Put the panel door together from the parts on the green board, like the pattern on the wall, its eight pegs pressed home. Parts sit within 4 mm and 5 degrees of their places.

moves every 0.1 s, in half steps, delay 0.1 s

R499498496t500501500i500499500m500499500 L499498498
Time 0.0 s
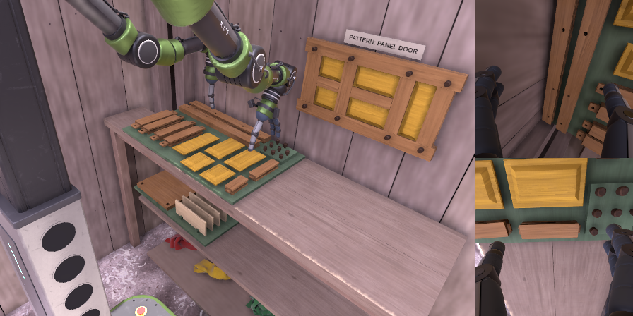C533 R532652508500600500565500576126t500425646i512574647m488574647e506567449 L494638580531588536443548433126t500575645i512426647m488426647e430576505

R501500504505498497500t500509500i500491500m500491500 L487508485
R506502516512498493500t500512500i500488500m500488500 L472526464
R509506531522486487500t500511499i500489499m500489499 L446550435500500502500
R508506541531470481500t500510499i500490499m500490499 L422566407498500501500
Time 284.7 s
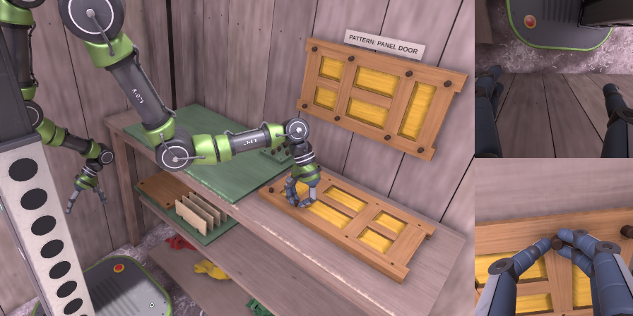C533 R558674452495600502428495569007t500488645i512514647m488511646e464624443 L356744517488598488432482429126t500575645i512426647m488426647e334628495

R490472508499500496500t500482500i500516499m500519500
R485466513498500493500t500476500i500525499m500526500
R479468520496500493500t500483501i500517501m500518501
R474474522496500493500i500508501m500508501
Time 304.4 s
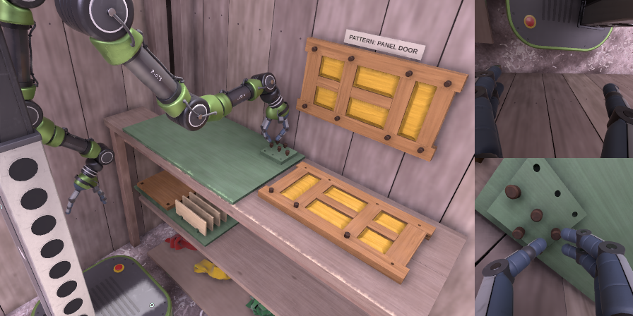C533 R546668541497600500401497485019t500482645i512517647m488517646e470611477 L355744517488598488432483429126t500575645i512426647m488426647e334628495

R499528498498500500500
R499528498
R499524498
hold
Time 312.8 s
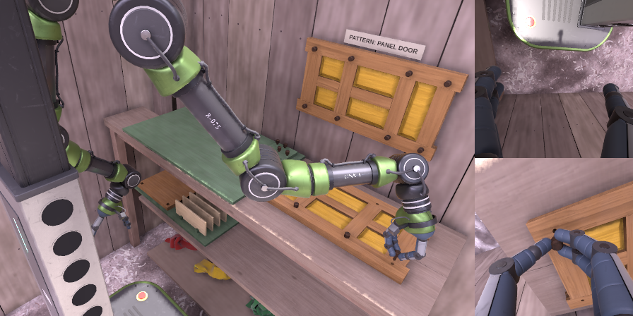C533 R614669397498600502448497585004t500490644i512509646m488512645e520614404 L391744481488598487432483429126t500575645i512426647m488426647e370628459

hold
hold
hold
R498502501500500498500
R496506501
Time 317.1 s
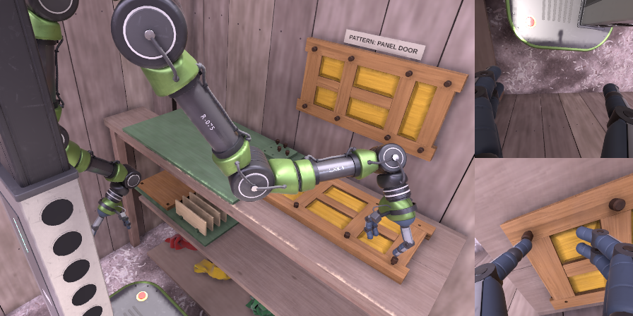C533 R608669407501600499448502585057t500462646i512536647m488537646e513617408 L391744481488598487432483429126t500575645i512426647m488426647e370628459

R498530501
R496532501
R495536503
R495538503
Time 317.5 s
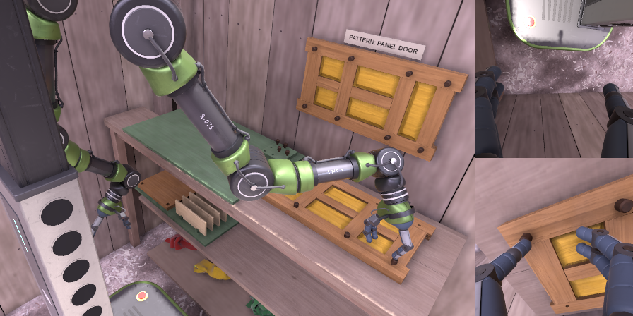C533 R608672407503600497448504586058t500462645i512536647m488537646e513617408 L391744481488598487432483429126t500575645i512426647m488426647e370628459

hold
R498528501
R498528501
hold
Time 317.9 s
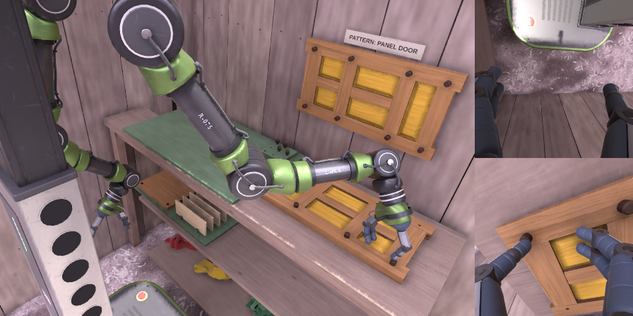C533 R608673407504600496449505586058t500462645i512536647m488537646e513617409 L390744481488598487432483429126t500575645i512426647m488426647e370628459

Rt500500502
hold
R498524500
R498518500
R498504500
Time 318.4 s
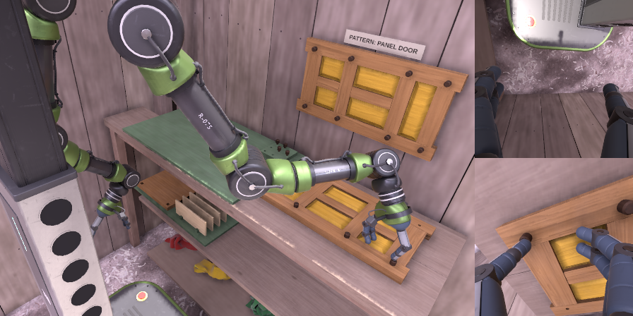C533 R608673407504600495449506586058t500462645i512536647m488537646e513617409 L390744481488598487432483429126t500575645i512426647m488426647e370628459

R500486500
R495468511
R487452528505494503500
R471448559504486501500t500508500i500492500m500492501
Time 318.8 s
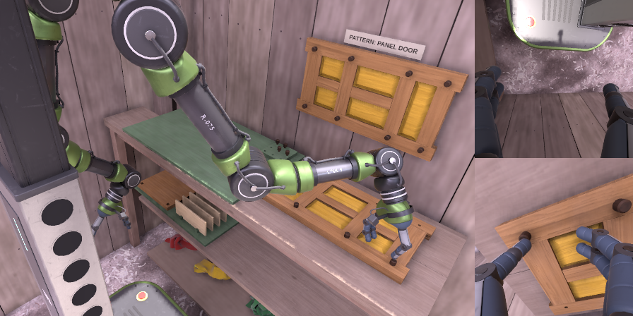C533 R608671408502600498448503585058t500462646i512536647m488537646e513618409 L391744481488598487432482429126t500575645i512426647m488426647e370628459

R452462589502480499500t500513499i500488500m500488500
R441478617502474499500t500513499i500488500m500488500
R434490634502472499500t500513499i500488500m500488500
R432496644502470500500t500504499i500498500m500498500
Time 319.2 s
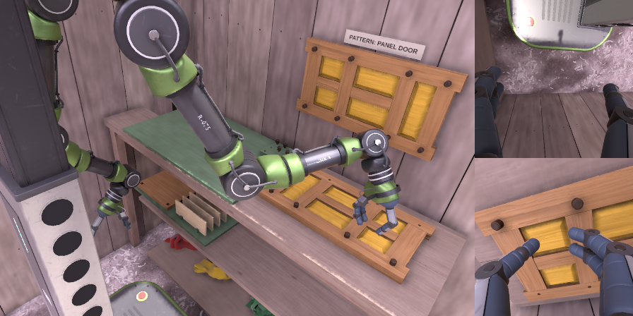C533 R601665423502600499439502579034t500474646i512525647m488525646e508620412 L391744481488598487432483429126t500575645i512426647m488426647e370628459

R431500646502470500500t500511497i500492498m500492498
R429500647502468499500t500501500i500498500m500498500
R429500647502468499500t500507498i500493498m500493498
R429500647502468499500t500499502i500499501m500499501
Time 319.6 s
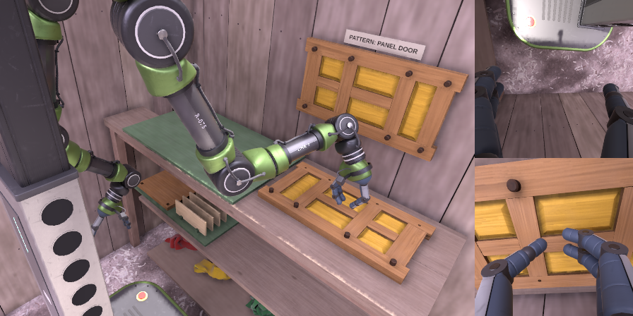C533 R591665446503600500427502568020t500482644i512519646m488519646e501622418 L391744481488598487432482429126t500575645i512426647m488426647e370628459

R430498645502470499500t500504499i500497499m500497499
R430500645502470500500t500511495i500491497m500491497
R430500645502470500500t500498501i500500501m500500501
R431500648502468500500
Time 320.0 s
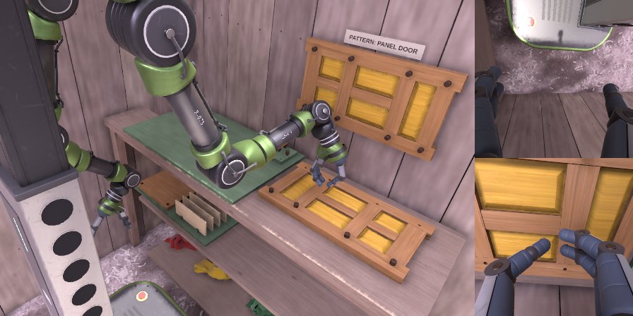C533 R580666470503600501416502554007t500489642i512513644m488513644e497622424 L391744481488598487432483429126t500575645i512426647m488426647e370628459

R429500647502468499500
R430500645504468499500
R430498645504468499500i500501500
R431498646504468501500
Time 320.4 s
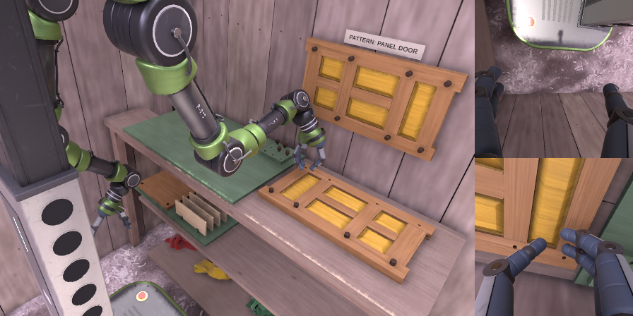C533 R569666494504600502408502539018t500482646i512517647m488517647e495620433 L391744481488598487432483429126t500575645i512426647m488426647e370628459

R431498648502470500500
R432500644502470500500
R434500636504472499500
R442498618504474499500
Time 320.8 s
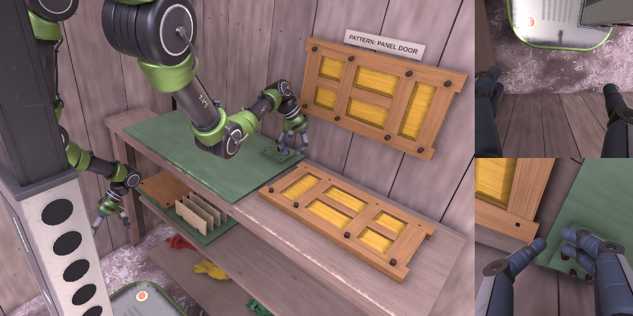C533 R559666518503600504403502523019t500482646i512517647m488517647e494614444 L391744481488598487432482429126t500575645i512426647m488426647e370628459

R455498590504480501500
R469498558502486500500
R485498529
hold
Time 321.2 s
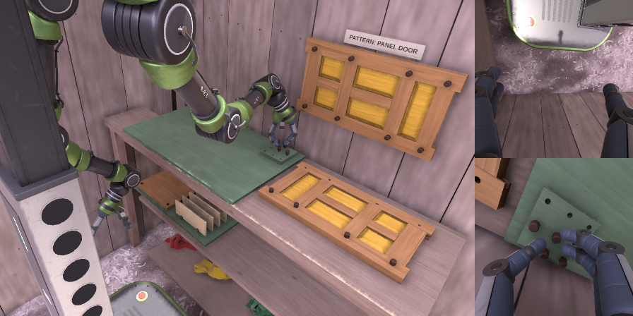C533 R552666531503600505401502512019t500482646i512517647m488517647e494609454 L391744481488598487432483429126t500575645i512426647m488426647e370628459

hold
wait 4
R501498496
hold
hold
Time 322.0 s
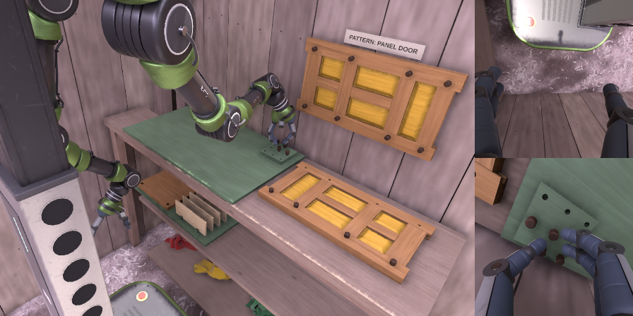C533 R552666533502600506401502511019t500482646i512517647m488517647e494608455 L391744481488598487432483429126t500575645i512426647m488426647e370628459

hold
hold
R503504503
R505510505
R507516506
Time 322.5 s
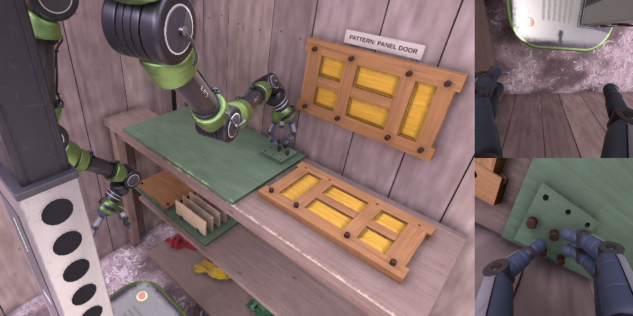C533 R552666533502600506401502511019t500482646i512517647m488517647e494608455 L391744481488598487432483429126t500575645i512426647m488426647e370628459

R507520506
R504526501
R502528500
R500528498
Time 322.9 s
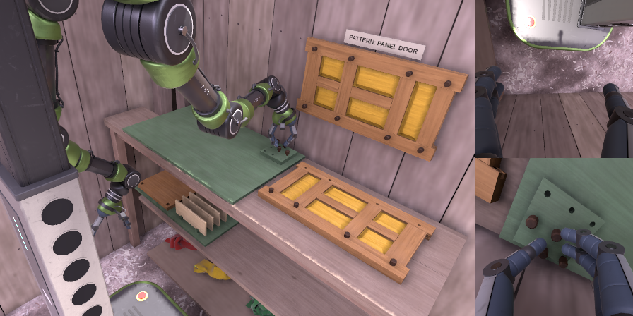C533 R553669534502600505401502511019t500482646i512517647m488517647e495606456 L391744481488598487432483429126t500575645i512426647m488426647e370628459

R500522498
hold
R499506498
hold
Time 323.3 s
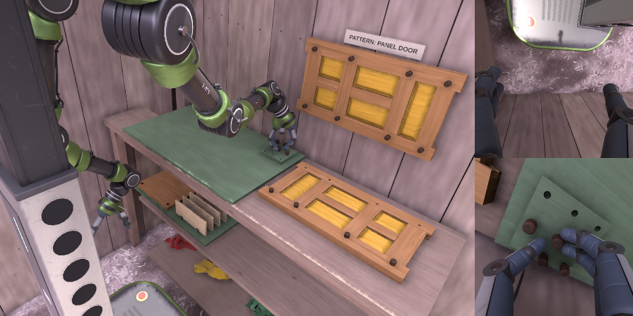C533 R553673534502600505401502511019t500482646i512517647m488517647e495606457 L391744481488598487432483429126t500575645i512426647m488426647e370628459

hold
Rt500505500i500496500m500496500
Ri500495500m500495500
Rt500506500i500495500m500495500
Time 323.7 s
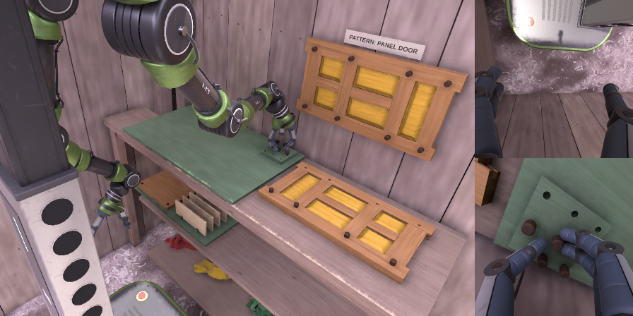C533 R553674534502600506401502511015t500484646i512516647m488515647e495606457 L391744481488598487432483429126t500575645i512426647m488426647e370628459

Rt500506500i500495500m500495500
Rt500503500i500495500m500494500
Rt500503499i500497499m500497499
Rt500510495i500493496m500493496
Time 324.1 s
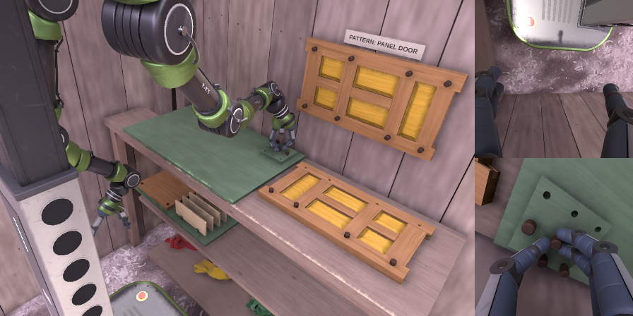C533 R553674534502600506401502511008t500487646i512512648m488511648e495606457 L391744481488598487432483429126t500575645i512426647m488426647e370628459

Rt500516491i500488494m500489494
Rt500517491i500487494m500487494
Rt500515493
Rm500486494
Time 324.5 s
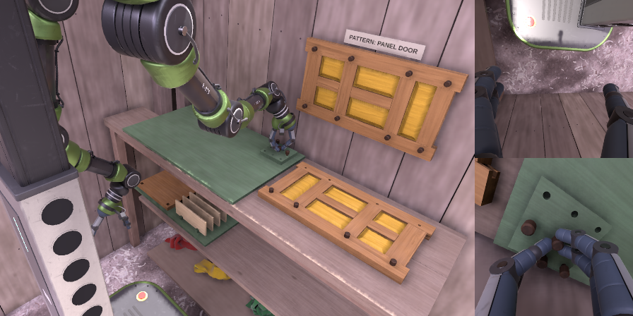C533 R553674534502600505401502511004t500490644i512511646m488511646e495606457 L391744481488598487432483429126t500575645i512426647m488426647e370628459

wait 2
R500494498
R500488498
R500478498
R499472498
